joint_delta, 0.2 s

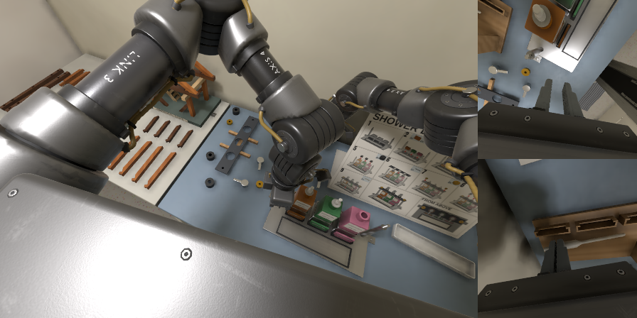R joints 85 7 -124 52 -45 17 -117, 670 -121 50, 11 19 -98, -99 14 -9, 2. L joints 103 -11 -112 119 -63 0 -47, 331 -25 160, 1 0 -100, -100 -10 0, 21. Torso joints 796. Base. Camera 117 19 677, 50 15 -85, 29 -96 0

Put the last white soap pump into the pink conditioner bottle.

R531564558693455383630498 L489570473580501451497500 B500500500
